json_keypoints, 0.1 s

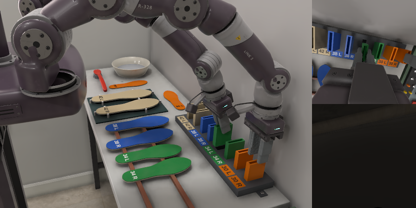R 557 -325 103, 1 0 -100, 0 -100 0, 30. L 543 -168 101, 34 1 -94, 4 -100 1, 15. Base. Camera 75 -867 598, 30 84 -46, 94 -33 0
{"right": {"points": [555.9, -324.3, 223.1, 556.4, -299.6, 103.0, 556.6, -349.6, 103.1]}, "left": {"points": [501.9, -168.3, 214.1, 543.3, -185.1, 101.4, 542.0, -150.1, 101.1]}, "base": [0.0, 0.0, 0.000]}

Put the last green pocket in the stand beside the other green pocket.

{"right": {"points": [555.4, -324.4, 223.3, 555.9, -299.8, 103.2, 556.2, -349.8, 103.4]}, "left": {"points": [512.6, -167.2, 212.6, 554.3, -183.7, 100.2, 554.3, -152.5, 100.0]}}
